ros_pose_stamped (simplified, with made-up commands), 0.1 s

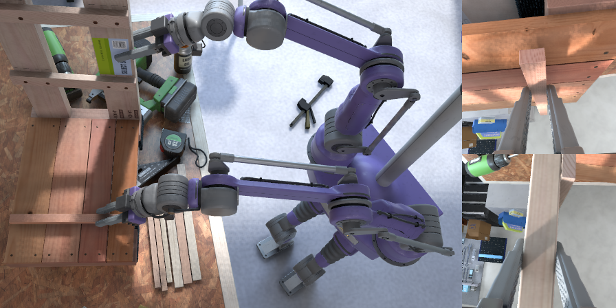R 492 -510 472, 77 -44 -47, 49 87 0, 36. L 693 -261 219, 63 -36 -69, 50 87 0, 20. Camera 721 128 1324, -32 -31 -89, -84 53 12
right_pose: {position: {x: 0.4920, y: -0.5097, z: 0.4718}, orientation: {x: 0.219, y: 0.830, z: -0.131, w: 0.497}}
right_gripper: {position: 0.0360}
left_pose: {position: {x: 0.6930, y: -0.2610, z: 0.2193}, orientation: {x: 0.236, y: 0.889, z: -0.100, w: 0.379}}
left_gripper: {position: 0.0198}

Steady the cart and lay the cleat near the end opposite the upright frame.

right_pose: {position: {x: 0.4920, y: -0.5097, z: 0.4718}, orientation: {x: 0.219, y: 0.829, z: -0.132, w: 0.498}}
right_gripper: {position: 0.0001}
left_pose: {position: {x: 0.6929, y: -0.2610, z: 0.2148}, orientation: {x: 0.236, y: 0.889, z: -0.100, w: 0.380}}
left_gripper: {position: 0.0000}
